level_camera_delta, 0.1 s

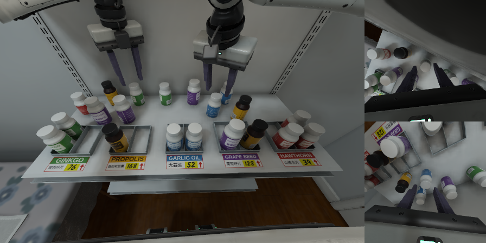R 120 230 354, 20 93 30, -83 0 56, 56. L -190 232 425, -8 99 10, 80 0 59, 56. Base. Head -3 48. Camera 349, 0 74 67, 100 0 0

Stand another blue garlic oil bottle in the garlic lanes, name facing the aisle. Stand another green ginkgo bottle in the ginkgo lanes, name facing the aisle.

R500510500 L500509500500501500500 B500500500 E500500
